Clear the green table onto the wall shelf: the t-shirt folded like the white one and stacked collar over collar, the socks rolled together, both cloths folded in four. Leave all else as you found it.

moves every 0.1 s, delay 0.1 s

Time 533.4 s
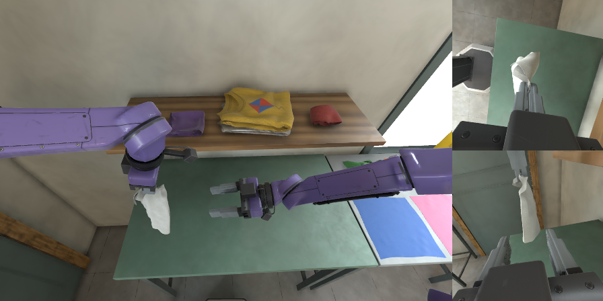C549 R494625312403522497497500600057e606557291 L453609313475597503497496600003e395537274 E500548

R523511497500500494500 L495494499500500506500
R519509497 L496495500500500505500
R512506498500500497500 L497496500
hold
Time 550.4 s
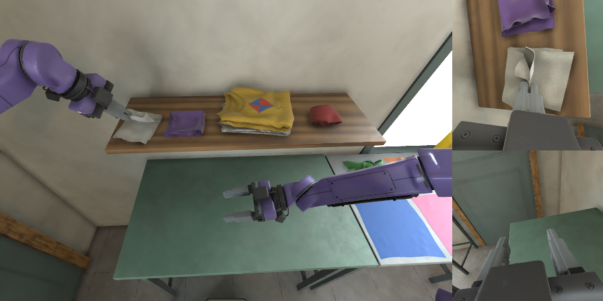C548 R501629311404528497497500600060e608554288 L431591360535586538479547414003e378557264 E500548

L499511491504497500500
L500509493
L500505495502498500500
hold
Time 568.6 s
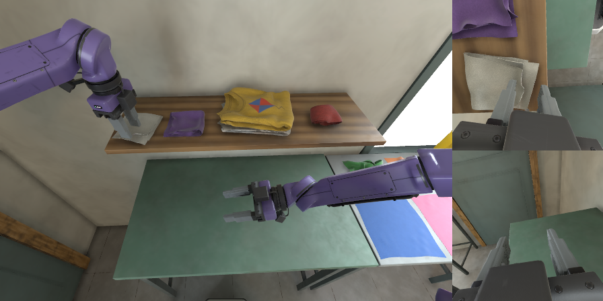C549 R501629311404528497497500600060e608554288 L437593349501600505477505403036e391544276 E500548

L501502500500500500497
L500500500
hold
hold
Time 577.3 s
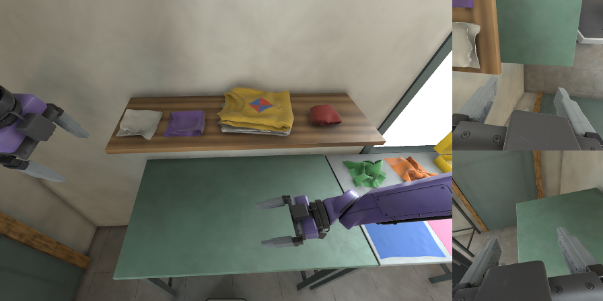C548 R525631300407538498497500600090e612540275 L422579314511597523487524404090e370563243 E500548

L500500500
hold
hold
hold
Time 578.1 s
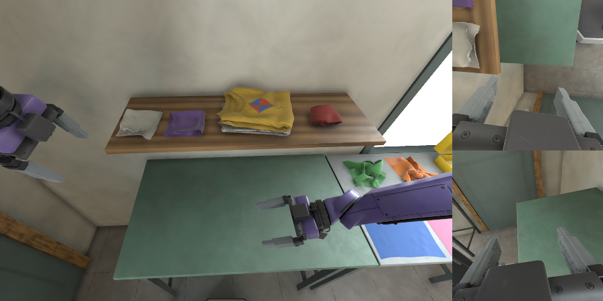C548 R525631300407538497497500600090e612539275 L422579314511597523487524404090e370563243 E500548

done
